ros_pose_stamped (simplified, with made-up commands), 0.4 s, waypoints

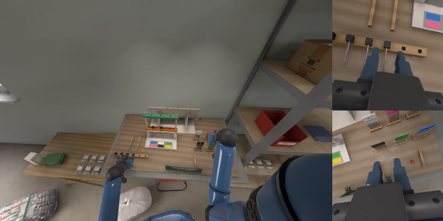R 428 -364 1060, 44 -19 -88, -39 -92 0, 24. L 518 156 873, 68 -19 -71, -27 -96 0, 33. Base. Head -12 44. Camera 110 -17 1673, 71 -14 -69, -20 -98 0
right_pose: {position: {x: 0.4284, y: -0.3636, z: 1.0599}, orientation: {x: 0.950, y: -0.194, z: 0.240, w: 0.050}}
right_gripper: {position: 0.0242}
left_pose: {position: {x: 0.5185, y: 0.1559, z: 0.8729}, orientation: {x: 0.915, y: -0.124, z: 0.380, w: 0.051}}
left_gripper: {position: 0.0328}
base: {forward: 0.0000, left: 0.0000, turn_left: 0.000}
head: {pan: -0.202, tilt: 0.762}

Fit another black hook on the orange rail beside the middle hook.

right_pose: {position: {x: 0.4288, y: -0.3635, z: 1.0597}, orientation: {x: 0.950, y: -0.194, z: 0.240, w: 0.051}}
left_pose: {position: {x: 0.5607, y: 0.1449, z: 0.8297}, orientation: {x: 0.915, y: -0.124, z: 0.380, w: 0.051}}
base: {forward: 0.0000, left: -0.0001, turn_left: 0.000}
